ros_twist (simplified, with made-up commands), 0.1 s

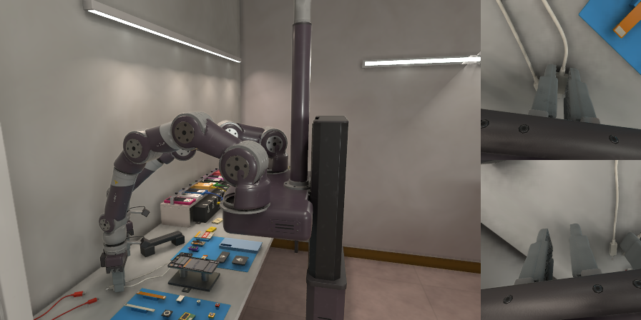R 549 48 871, 0 -1 -100, -83 55 0, 24. L 490 161 819, 0 0 -100, -45 89 0, 14. Base. Camera -128 921 1408, 26 -94 -20, -96 -26 -1

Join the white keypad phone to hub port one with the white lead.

right_twist: {linear: {x: -0.043, y: 0.028, z: 0.002}, angular: {x: 0.00, y: 0.00, z: 0.00}}
right_gripper: {position: 0.024}
left_twist: {linear: {x: -0.050, y: -0.001, z: 0.175}, angular: {x: 0.00, y: 0.00, z: 0.00}}
left_gripper: {position: 0.000}
cmd_vel: {linear: {x: 0.000, y: 0.000}, angular: {z: 0.00}}
